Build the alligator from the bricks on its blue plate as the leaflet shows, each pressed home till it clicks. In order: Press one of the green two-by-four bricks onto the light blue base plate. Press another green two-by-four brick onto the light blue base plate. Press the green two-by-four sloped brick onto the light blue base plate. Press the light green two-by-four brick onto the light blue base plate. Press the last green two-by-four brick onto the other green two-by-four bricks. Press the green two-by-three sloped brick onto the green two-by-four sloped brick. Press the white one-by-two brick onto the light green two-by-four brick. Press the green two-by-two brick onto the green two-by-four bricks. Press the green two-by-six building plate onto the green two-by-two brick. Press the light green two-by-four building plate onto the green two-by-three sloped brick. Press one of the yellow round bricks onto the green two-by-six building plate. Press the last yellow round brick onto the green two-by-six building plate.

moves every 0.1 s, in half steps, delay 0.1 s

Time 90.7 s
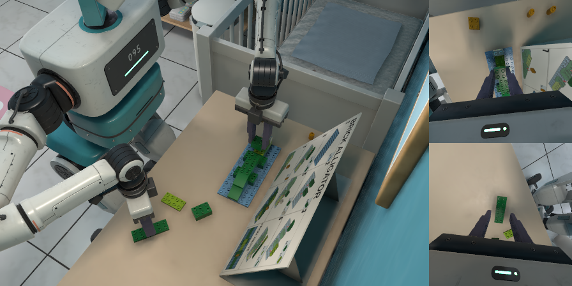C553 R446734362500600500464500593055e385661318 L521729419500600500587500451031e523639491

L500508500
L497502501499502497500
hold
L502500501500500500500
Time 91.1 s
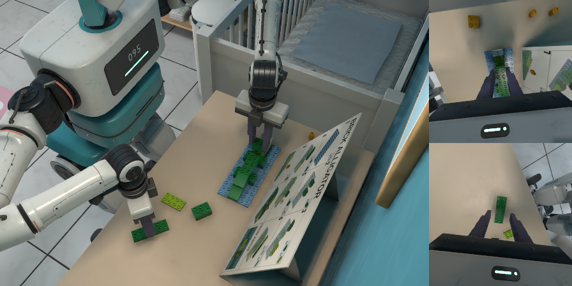C553 R446734362500600500464500593055e385661318 L520730419501600499587499451031e523640491

hold
L500500500
hold
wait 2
L499504497
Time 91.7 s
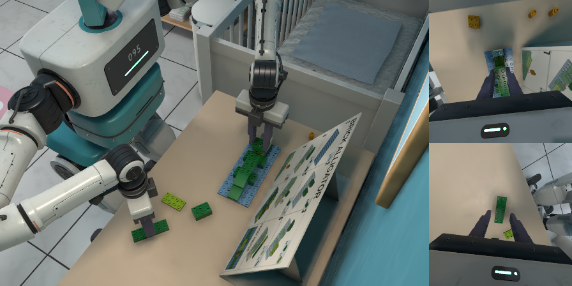C553 R446734362500600500464500593055e385661318 L521730419500600500587500451031e523640491

L499510497
L499522497
L501530498
L499524497
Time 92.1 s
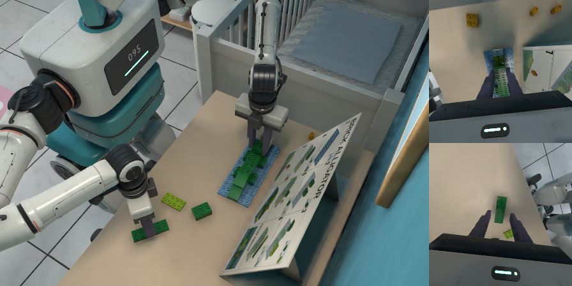C553 R446734362500600500464500593055e385661318 L520733419500600500587500451031e523641490

L497510497
L499504497
L500504500
L500506500
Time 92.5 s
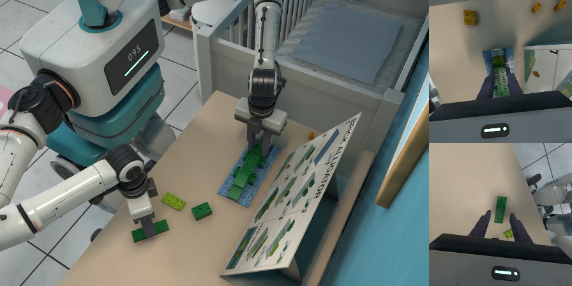C553 R446734362500600500464500593055e385661318 L520736418500600500587499451031e524643489

L500506500
hold
hold
R501522498 L500512500
R499542497 L500520500
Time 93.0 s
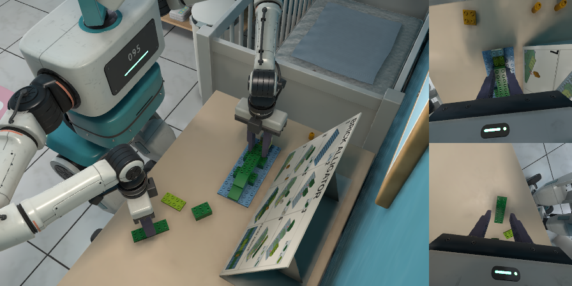C553 R446736362500600500464500593055e385661318 L520736418501600500587499451031e524643489

R500546500 L500524500
R500538500 L500528500
R503526499
R503516499
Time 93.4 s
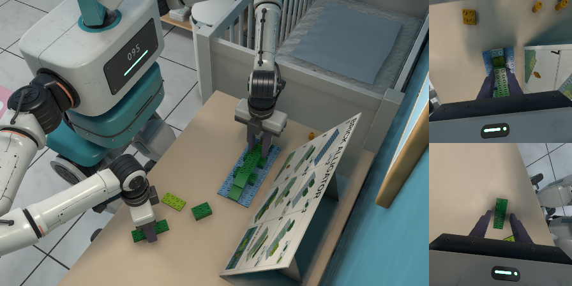C553 R446744362500600500464500593055e386664318 L520737418501600500587499451031e524644489

hold
hold
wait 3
R503500497
hold
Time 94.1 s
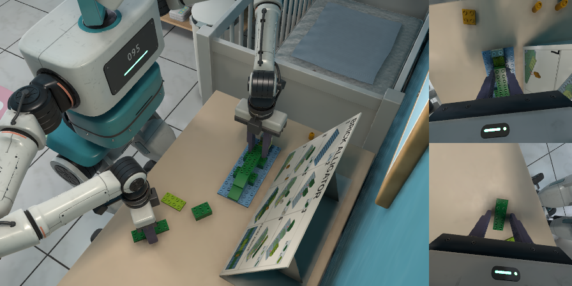C553 R446745362500600500464500593055e386664318 L520737418501600500587499451031e524644489

hold
R503502499
hold
L500526500
L500514500
R502500501500500500460 L500502500501500503524
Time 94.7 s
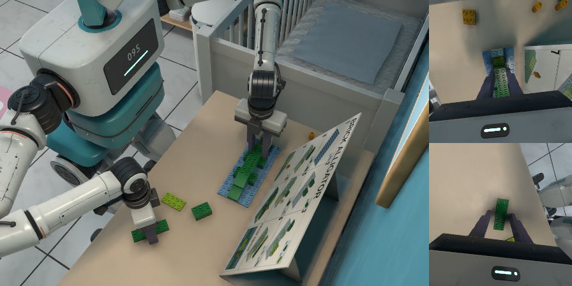C553 R446745361500600500464500593055e386665318 L520737418501600500587499451031e524644489

R500500500500500500460 L498500499e499494497
R500500500500500500460 L498500499
hold
R500500500500500500468
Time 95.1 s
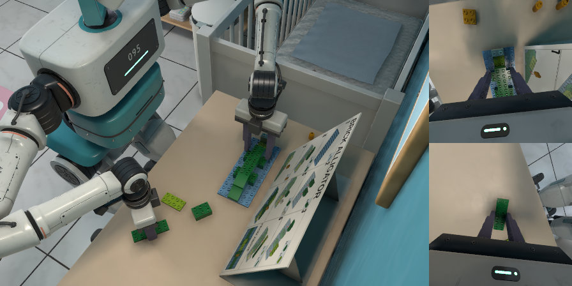C553 R446745361500600500464500593031e386664318 L520737418500600500587500451055e523643488

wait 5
R498502499
hold
R499502502
hold
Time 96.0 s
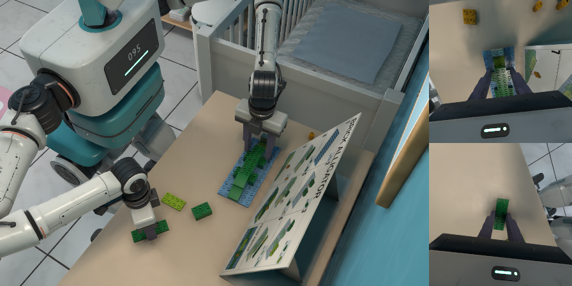C553 R446745361500600500464500593031e386664318 L520737418500600500587500451055e524643488

hold
R500486500 L500484500
R503470503500498500500 L499466502
R517458512500494500500 L493450514
R537456528500490500500 L483438530
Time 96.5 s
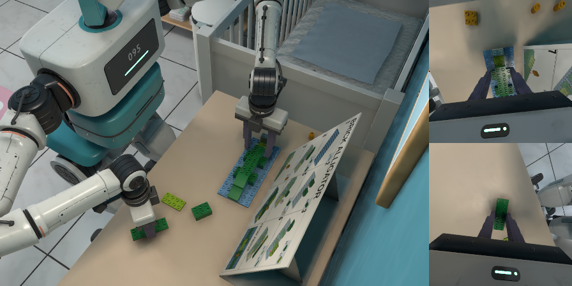C553 R446742362500600500463500593031e386663318 L520733418500600500587500451055e523642489

R561464549500484500500e597480503 L473430552e496480524
R579474564500480500500e626480511 L462428571e485452577
R589482570500478500500e632486524 L457432584498500499500
R589486572500478500500e622490533 L452432587
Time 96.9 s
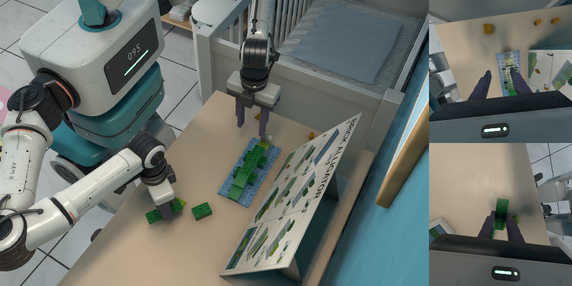C553 R459734372500600500453500588031e406659319 L514718429500600500587500451055e521633502

R589490572501478498500e613490545 L452434587
R589490570501478498500 L452438585
R589488570501478498500 L458444574
R589488570501478498500 L465454562
